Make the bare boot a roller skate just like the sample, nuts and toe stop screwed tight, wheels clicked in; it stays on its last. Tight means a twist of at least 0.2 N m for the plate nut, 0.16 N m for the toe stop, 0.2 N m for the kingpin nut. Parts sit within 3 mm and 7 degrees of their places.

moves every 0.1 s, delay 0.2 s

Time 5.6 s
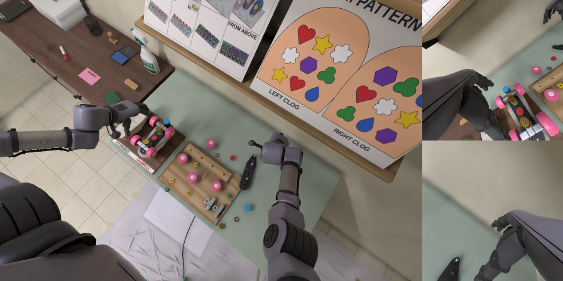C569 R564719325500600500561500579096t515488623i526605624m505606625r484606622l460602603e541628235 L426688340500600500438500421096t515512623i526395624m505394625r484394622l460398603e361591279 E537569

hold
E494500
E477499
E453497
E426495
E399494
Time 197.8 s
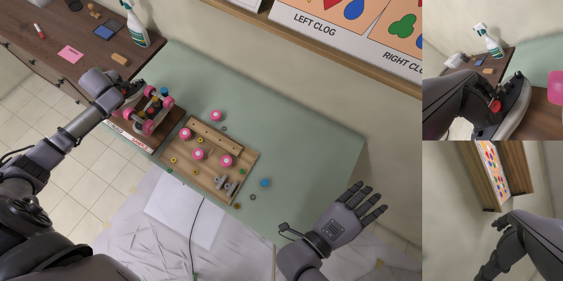C569 R594644258582544536518420557096t515488623i526605624m505606625r484606622l460602603e514648152 L410683374501600501538500407033t515477624i523429625m505429625r489460566l473462560e390630274 E533569

L500502500500476500500
L499502500500476500500
L500501500500481501500
hold
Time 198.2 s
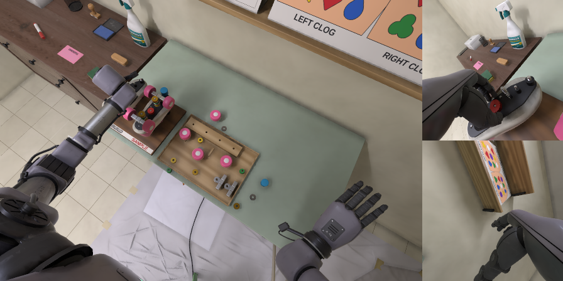C569 R593644258582544536518420557096t515488623i526605624m505606625r484606622l460602603e514648152 L410684374501600501569500428033t515477624i523429625m505429625r489460566l473462560e401636277 E533569

L500501500499498501500
hold
hold
L499500500t500497500i500502500m500503500
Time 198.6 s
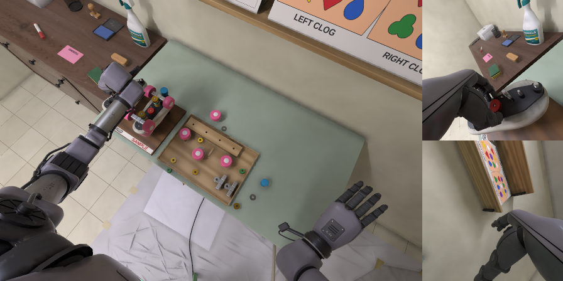C569 R593644258582544536518420557096t515488623i526605624m505606625r484606622l460602603e514648152 L410684374500600500578500437033t515477624i523429625m505429625r489460566l473462560e405637279 E533569

L498500500500501500500t500496500i500504500m500504500
L499500501500507500500t500496500m500505500
L500500501500514500500t500501500i500504500m500505500
L500500500500517500500i500504500m500505500
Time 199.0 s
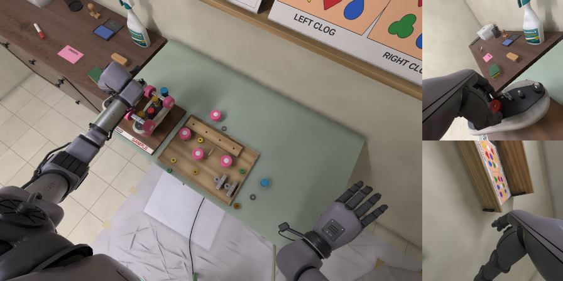C569 R594644258582544536518420557096t515488623i526605624m505606625r484606622l460602603e514648152 L410684374500600500576500435028t515475624i522432625m505432625r489460566l473462560e403637278 E533569

L500500499500518500500i500504500m500505500
L500500500501517499500i500504500m500505500
L500500500501517499500i500504500m500505500
L501500500500518500500t500496500i500501500m500501500
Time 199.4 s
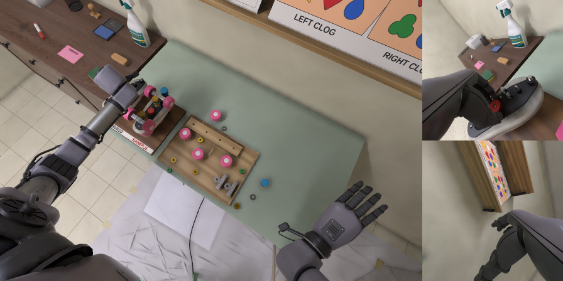C569 R594644258582544536518420557096t515488623i526605624m505606625r484606622l460602603e515648152 L410684374500600500558500418024t515476624i522436625m505438625r489460566l473462560e395634275 E533569

L501500499500517500500t501486497i500505498m500505497r500500498l500500498
L501500499500517499500t502477493i499509496m500508495r500500497
L501500500500517499500t502476492i499512496m500511494l500500497
L500500500500517500500t501477493i499513496m500513495r500500497
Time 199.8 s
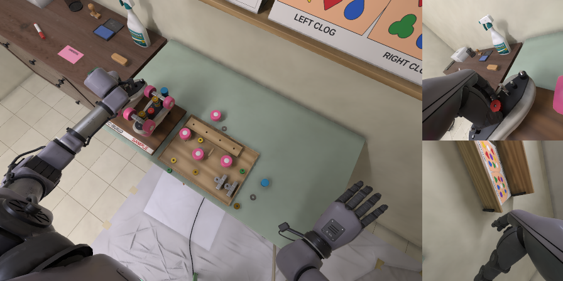C569 R594644258582544536518420557096t515488623i526605624m505606625r484606622l460602603e515648152 L410684374500600500534500406020t516473624i522437625m505440625r489460565l473462559e388629273 E533569

L500499500500517500500t501478493r500500497l500500498
L500499500500517500500m500512495l500500498
L500500500500515499500r500500497l500500498
L500500500500510499500t502474491i499514495m500514493l500500498
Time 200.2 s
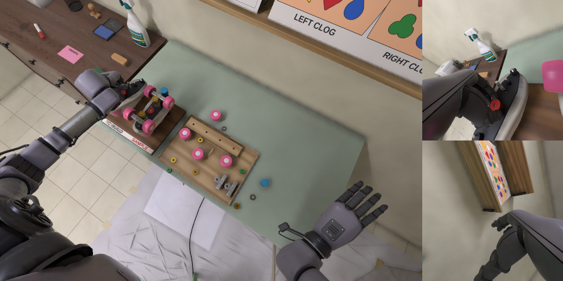C569 R594644258582544536518420557096t515488623i526605624m505606625r484606622l460602603e515648152 L410684374500600500508500400018t515472624i522438625m505440625r489460561l473462556e381623273 E533569

Lt502476492m500513494r500499497l500499498
Lt502477492i499512495m500512494l500499498
Li499512496r500499498l500499498
Lt501483495i499509497m500509496
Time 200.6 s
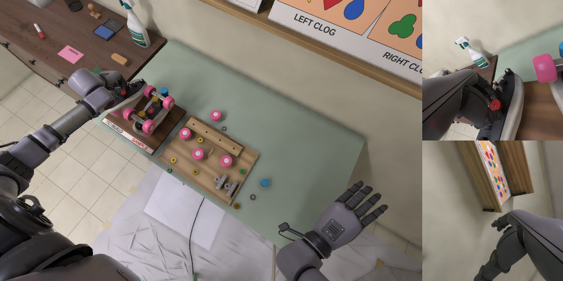C569 R594644258582544536518420557096t515488623i526605624m505606625r484606622l460602603e515648152 L410684374501600500497500400018t515472624i522438625m505440625r488459557l473461553e380621274 E533569

L500499499500498500500t500494499i500503499m500503499r500500501l500500501
L500499499500497500500t500501500i500499500m500499500
L501499500500498500500
L500499500500499500500t500501500
L500500500t500501500i500499500m500500499
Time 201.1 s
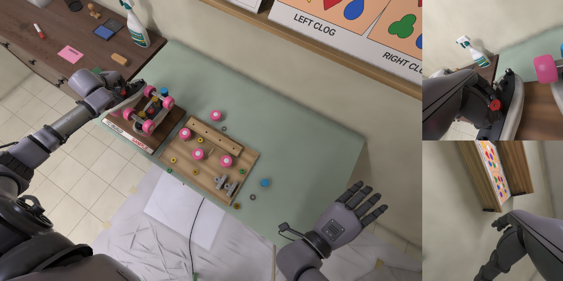C569 R594644258582544536518420557096t515488623i526605624m505606625r484606622l460602603e514648152 L410684374500600500499500400022t515474624i522436625m505438626r488459558l473461553e380622273 E533569

Lt500503500i500498500m500498500
Lt500506500i501494500m500492500r500501502l500501502
Lt500504500m500490500r500501505l500501504
Lt500501500m500493500r500501506l500501504
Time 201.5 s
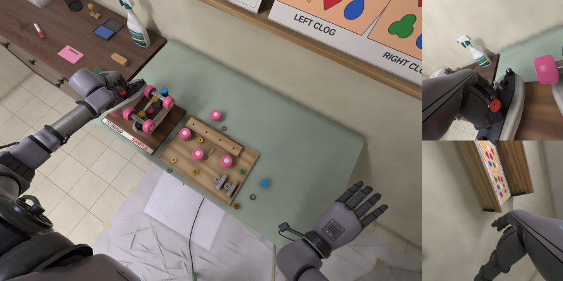C569 R594644258582544536518420557096t515488623i526605624m505606625r484606622l460602603e514648152 L410684374501600500500500400028t515477624i522434625m505435625r488459558l473461554e380622273 E533569

L500499500t500498500i500496501m500498500r500501505l500500504
L501498500500499501500i500495501r500500503
L501498499500495501500i500498500
L500498499500490500500i500501500r500500501
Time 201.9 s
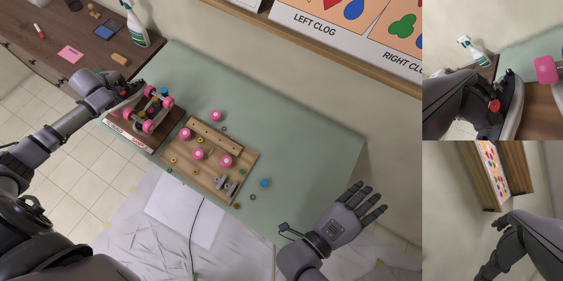C569 R593644259582544536518420557096t515488623i526605624m505606625r484606622l460602603e514648152 L410684374500600500500500400034t515477624i523429626m505429625r489460565l473462559e380622273 E533569

L500498500500485500500i500501500
L500499500500480500500i500501500
L500501500500477500500
L500502500500476500500
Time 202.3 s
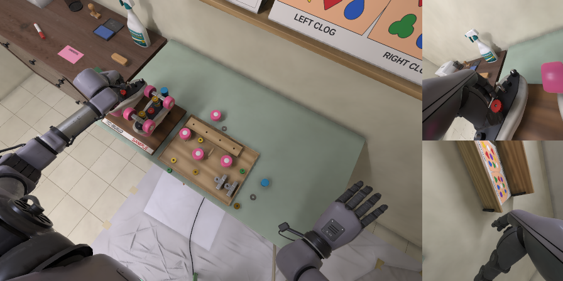C569 R594644258582544536518420557096t515488623i526605624m505606625r484606622l460602603e514648152 L410683373500600500522500403033t515477624i523429626m505429625r489460566l473462559e384626273 E533569

L500502501500475500500
L500502501499475501500
L500502500499476501500
L500502500500476501500
